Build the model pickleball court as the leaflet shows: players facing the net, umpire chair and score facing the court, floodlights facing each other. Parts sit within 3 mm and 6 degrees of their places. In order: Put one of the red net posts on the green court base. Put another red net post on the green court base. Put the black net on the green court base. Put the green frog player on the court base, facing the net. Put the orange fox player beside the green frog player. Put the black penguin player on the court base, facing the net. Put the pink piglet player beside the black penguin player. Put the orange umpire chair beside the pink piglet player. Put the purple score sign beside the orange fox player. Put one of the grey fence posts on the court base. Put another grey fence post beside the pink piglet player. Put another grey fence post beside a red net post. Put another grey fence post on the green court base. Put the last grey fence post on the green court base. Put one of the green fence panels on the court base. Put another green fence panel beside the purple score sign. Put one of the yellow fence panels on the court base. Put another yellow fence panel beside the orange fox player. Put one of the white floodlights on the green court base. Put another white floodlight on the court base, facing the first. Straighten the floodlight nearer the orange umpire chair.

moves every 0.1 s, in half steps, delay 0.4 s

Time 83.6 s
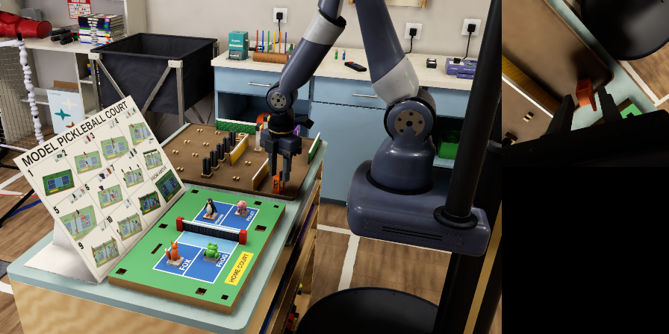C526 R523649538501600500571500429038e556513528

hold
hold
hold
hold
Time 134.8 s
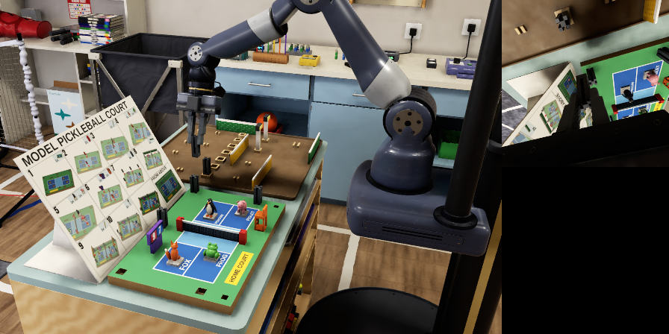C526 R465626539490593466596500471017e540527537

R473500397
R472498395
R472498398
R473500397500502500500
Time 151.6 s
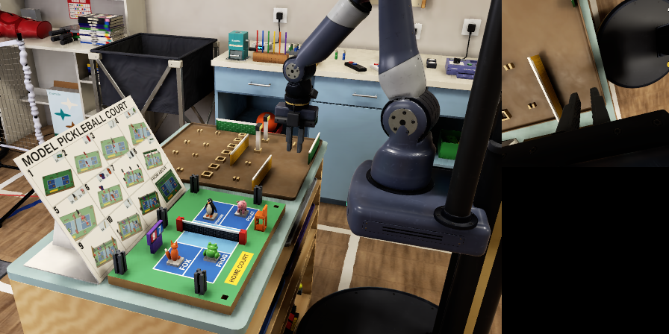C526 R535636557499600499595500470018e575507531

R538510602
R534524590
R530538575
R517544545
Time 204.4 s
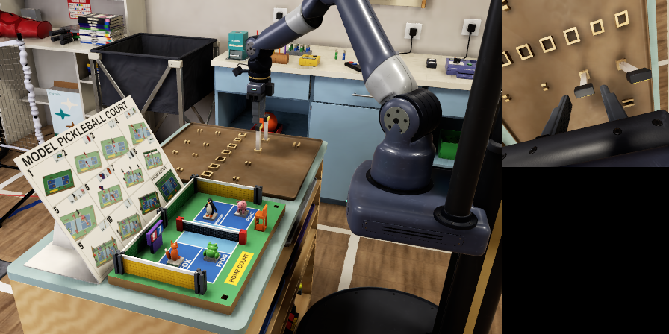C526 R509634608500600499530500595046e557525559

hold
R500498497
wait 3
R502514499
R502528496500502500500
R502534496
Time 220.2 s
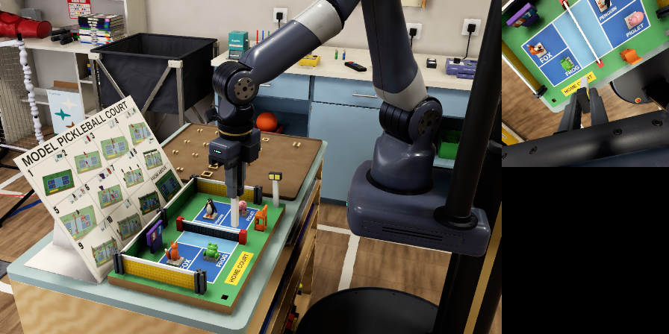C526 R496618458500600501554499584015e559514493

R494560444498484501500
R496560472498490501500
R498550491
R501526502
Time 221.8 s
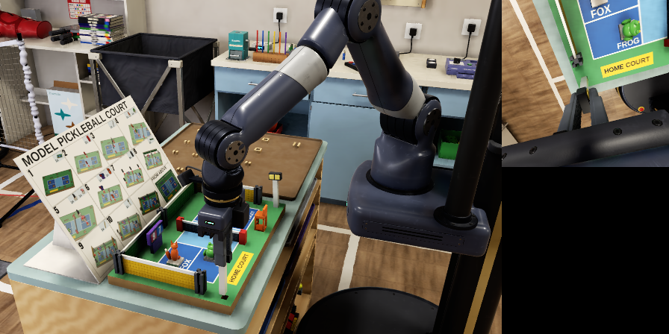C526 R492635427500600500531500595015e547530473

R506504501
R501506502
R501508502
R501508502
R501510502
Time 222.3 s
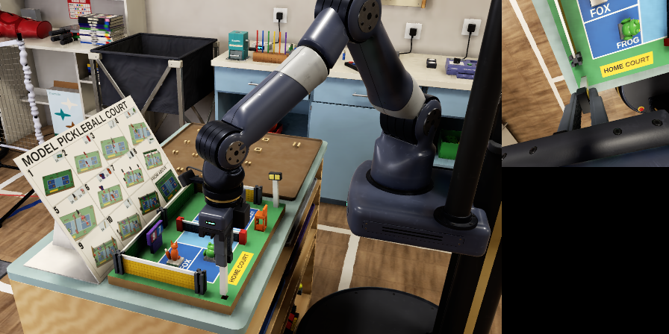C526 R493635427500600500531500595015e547530473

R501512502
R501512502
R501510502
R501506502
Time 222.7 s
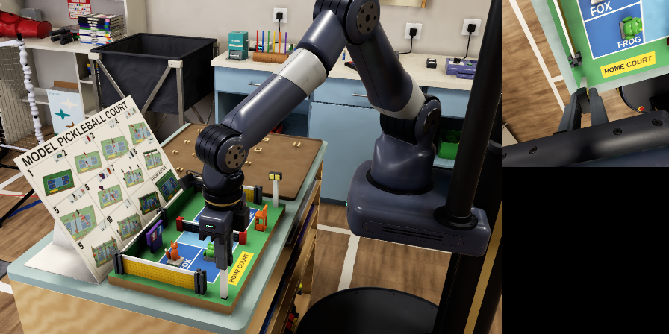C526 R493637427501600500531500595015e546531473

hold
hold
R501500502500500500510
R501500502500500500509
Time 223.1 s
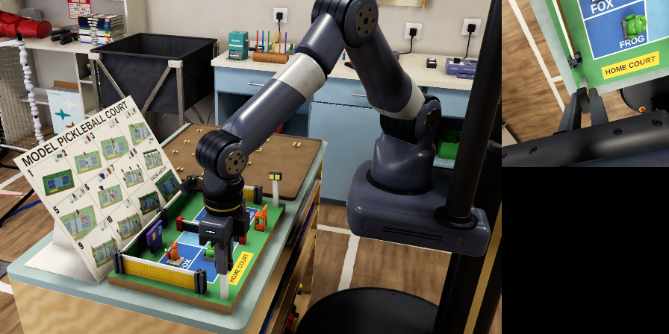C526 R493640427501600499531500595015e546532472

hold
R501498502
R501482502
R501454502
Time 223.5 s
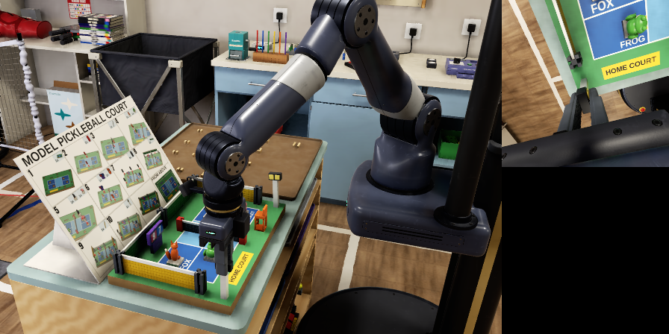C526 R493640427501600499531500595019e545532472

R506436521498504501536
R514436555500508500500
R522446584500510500500
R524464600500512500500
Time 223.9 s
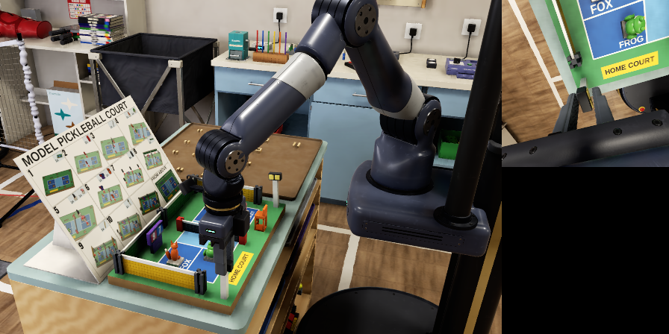C526 R493638427501600500531500595024e546531472

R528476608500514500500
R528484608502514499500
R527486610502514499500
R527488610502514499500
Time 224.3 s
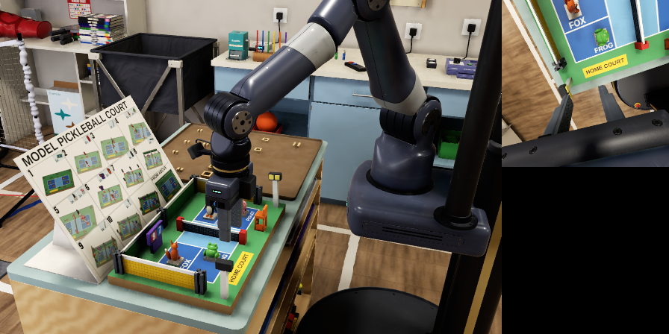C526 R496625440500600499537501593046e552522481

R529488612503514500500
R529488609503514500500
R529488609500514500500
R529488609500514500500
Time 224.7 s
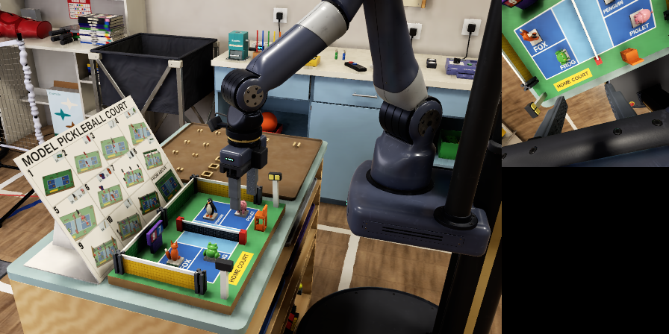C526 R502622463501600499546501589060e560513494

R527488610502514499500
R527488610502514499500
R526488609503514500500
R526488609503514500500
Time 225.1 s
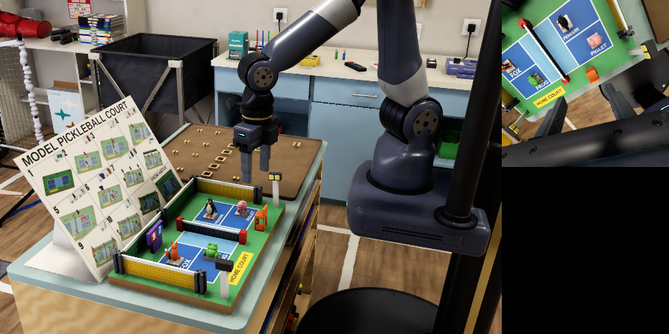C526 R508620487500600499556501583060e569507505

R526490612502516499500
R527492610502516499500
R526498606503514500500
R523506598503512500500
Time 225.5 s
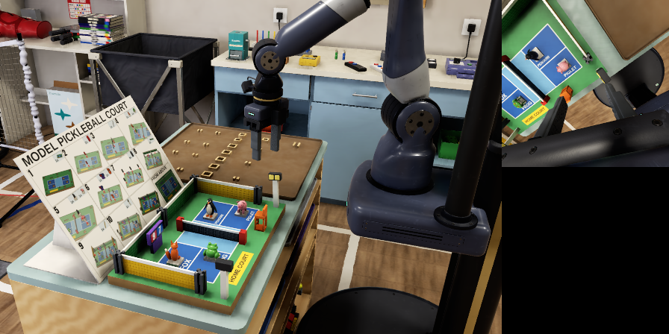C526 R513617511500600499564501577060e577504513

R518516582502510499500
R512528554502506499500
R506528531
hold
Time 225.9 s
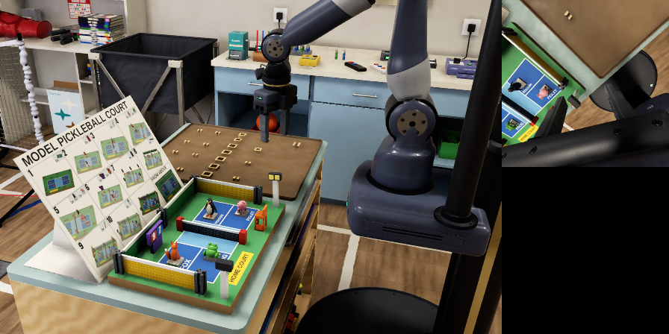C526 R518616531500600499571501570060e582503518

hold
hold
hold
hold
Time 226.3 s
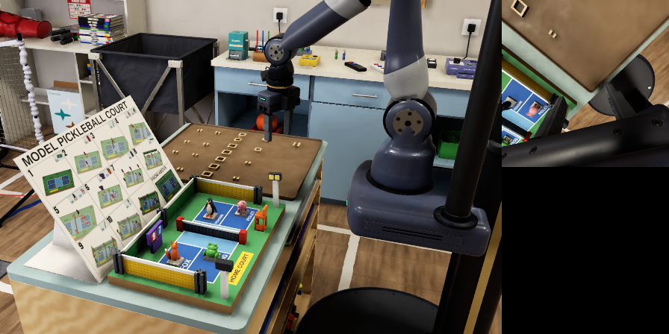C526 R521621544500600500575500566060e579504522

R500500500
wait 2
R500500500
hold
R499500496498500501476
R499502473496490501500
R497504444494480499500
R494506424490464500500
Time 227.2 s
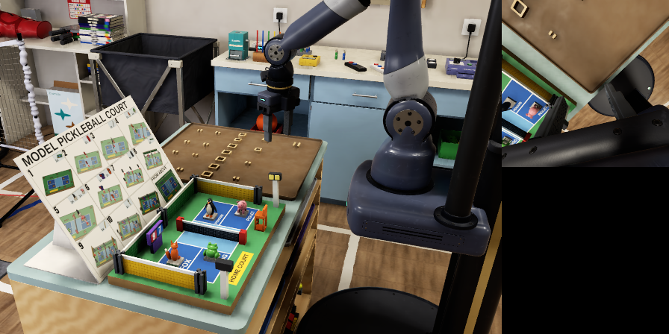C526 R521621544500600500575500566060e579504522

R495510412487452500500
R495518412486448498500
R496528420485450497500
R497536444488464497500
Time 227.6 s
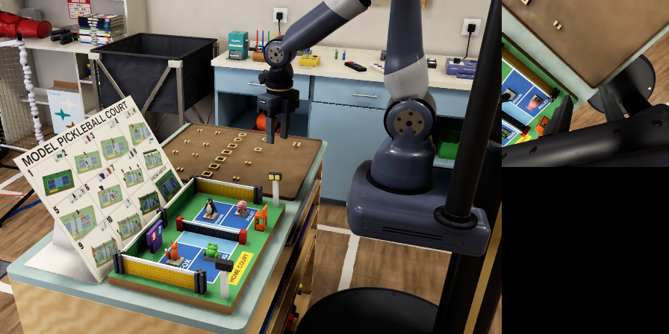C526 R521622538500600498570501572037e579504521

R500538470492480499500
R501524489
R500508497498498501500
hold
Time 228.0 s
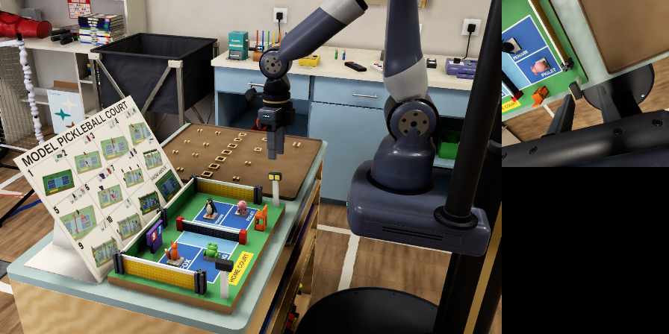C526 R519626519504599489540508591036e574505518

hold
R500514500
R498528497499502498500
R499534496
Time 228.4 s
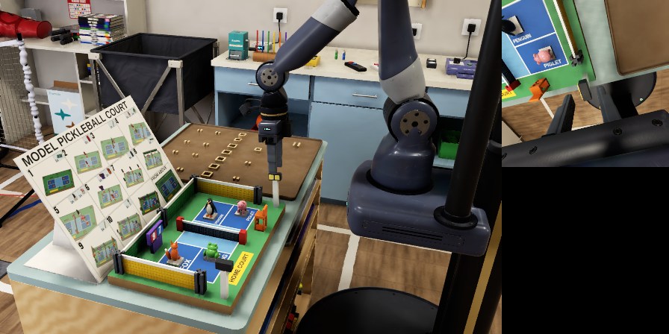C526 R519631515506599486531511594036e569507518

R502534496
R503524498
R502512499
hold
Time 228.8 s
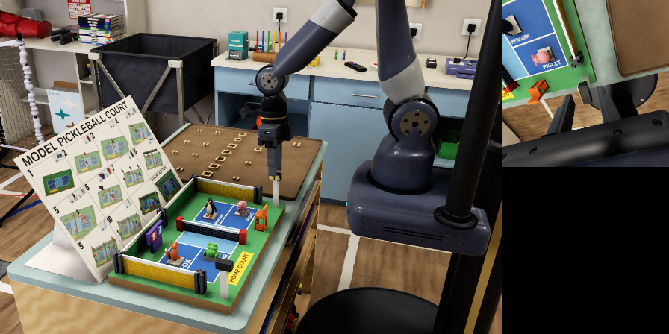C526 R519634515506599486532512594036e565508518

hold
R501500502500500500464
hold
hold
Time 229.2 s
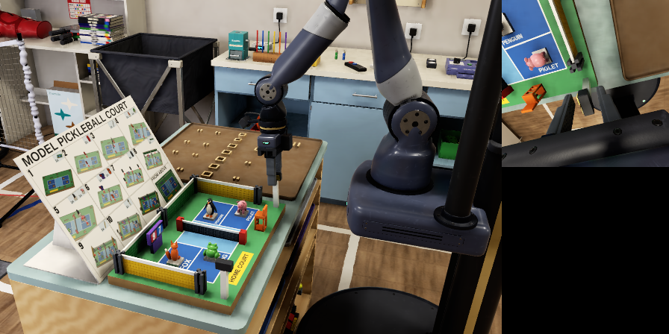C526 R519640514506599485532512594036e560510518

hold
hold
hold
hold
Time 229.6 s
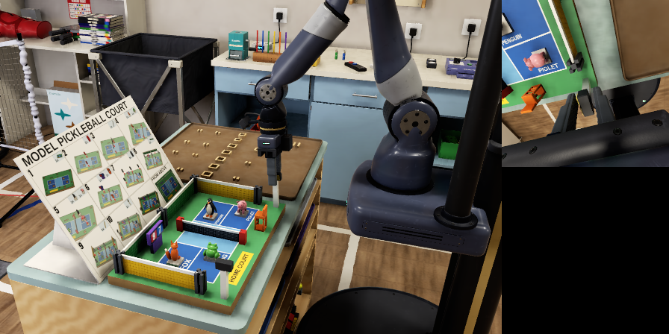C526 R519640514507599485532512594022e560510519

hold
R504500495508500504500
R505500491513500507500
R505500491516500508500
R505500491512498506500
R505500494509498505500
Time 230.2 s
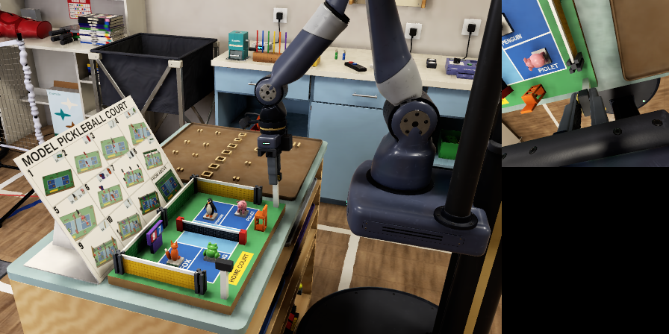C526 R519640514507599485532512594015e560510519

R502500496505500504500
R502500499
R502500499500500500500
hold
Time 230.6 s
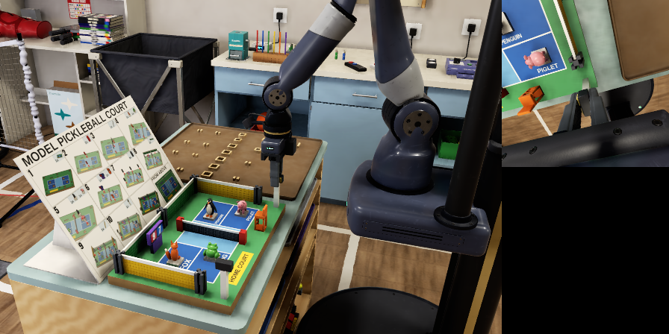C526 R520640512501600497531503595015e563509515

hold
R500500500
R500502500
hold
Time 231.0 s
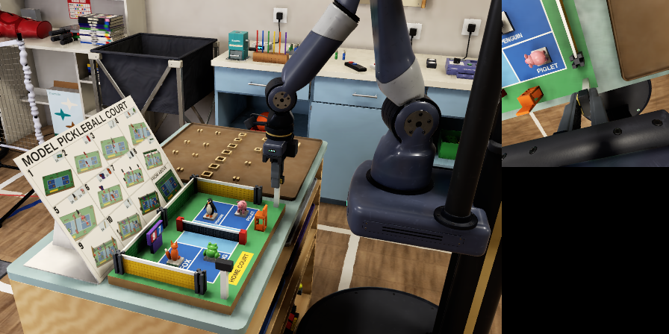C526 R520640512500600500531500595015e564509514

hold
hold
R503500500500500500517
hold
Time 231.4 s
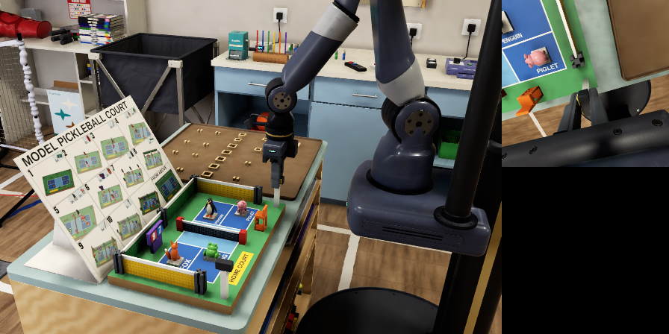C526 R520641512500600500531500595015e563509513

R500500500
hold
R501486502
R501462502
R502440506
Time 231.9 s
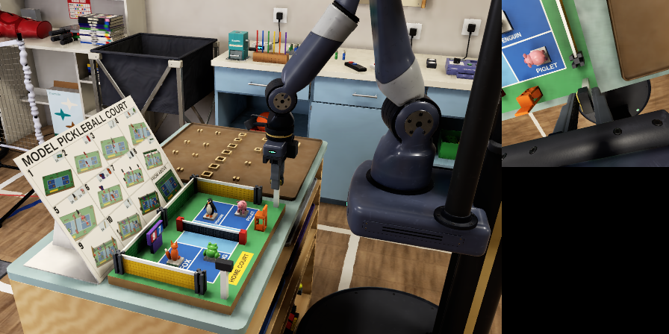C526 R520641512500600500531500595023e563509513

R501426514500504500500
R501426534500508500528
R501438563500512500500
R502454584499516498500
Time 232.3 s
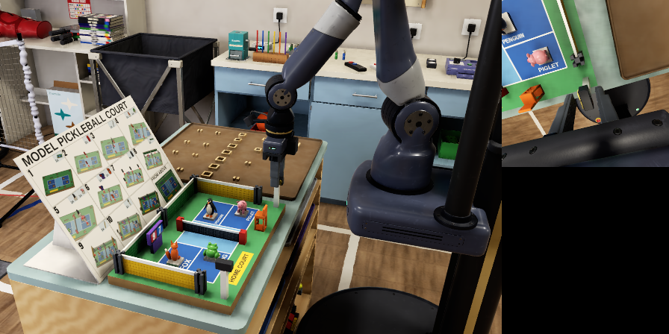C526 R520637512500600500531500595032e567507514

R501466593499516498500
R503480592502516499500
R502494584502514499500
R500510566502510499500
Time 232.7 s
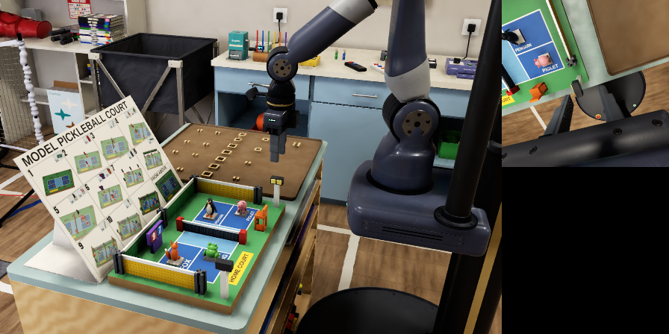C526 R520622519500600500536500593045e581504516

R501526540503506500500
R500526520
R501512507500502500500
R501502502
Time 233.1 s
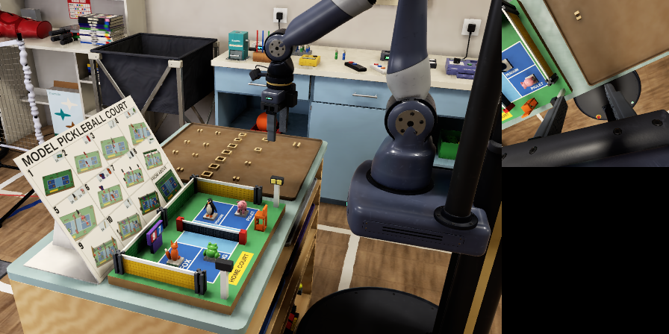C526 R521617538500600499547501588060e582503520

R503500500
hold
hold
hold
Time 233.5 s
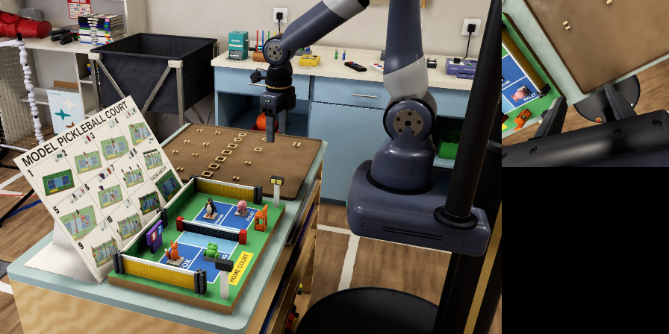C526 R520621544500600499549500587060e578504522

hold
hold
hold
hold
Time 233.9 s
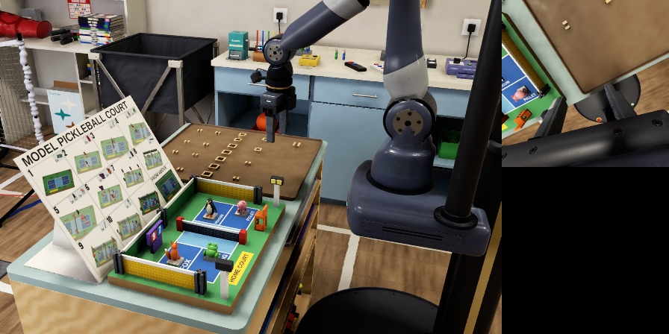C526 R521621544500600499550500587060e578504522

hold
hold
hold
hold
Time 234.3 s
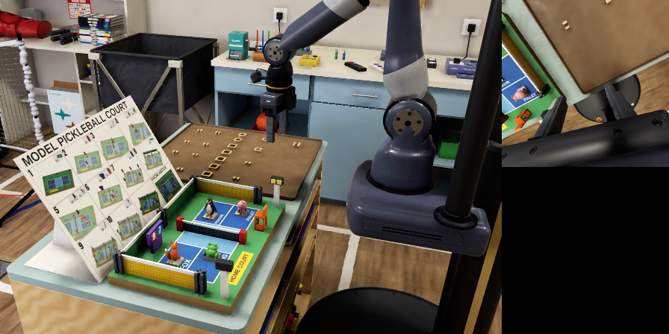C526 R521621544500600499550500587060e578504522

hold
hold
hold
hold
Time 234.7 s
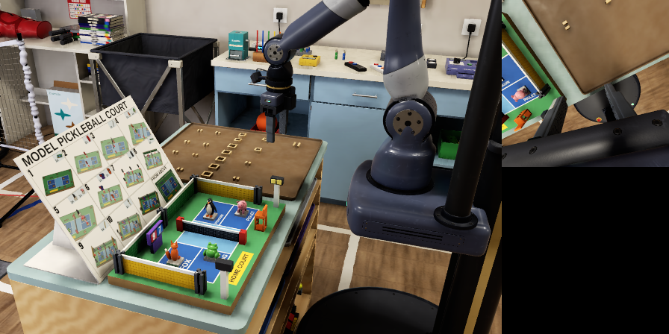C526 R521621544500600499550500587060e578504522

done
